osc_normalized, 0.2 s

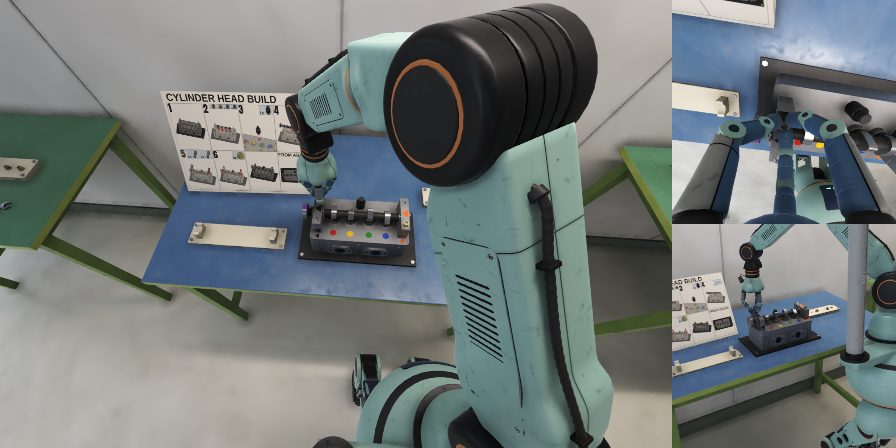R 445 288 158, -1 0 -100, -35 -94 1, 7, tips 0 -11 146, 12 4 146, -8 7 146. Base. Camera 37 215 736, 49 3 -87, 7 -100 0

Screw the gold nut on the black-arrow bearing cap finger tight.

[0.000, 0.000, 0.000, -0.013, -0.013, -0.073, 0.83, 0.000, 0.000, 0.000, -0.010, 0.006, 0.000, -0.005, -0.006, -0.001, 0.000, 0.000, 0.000]
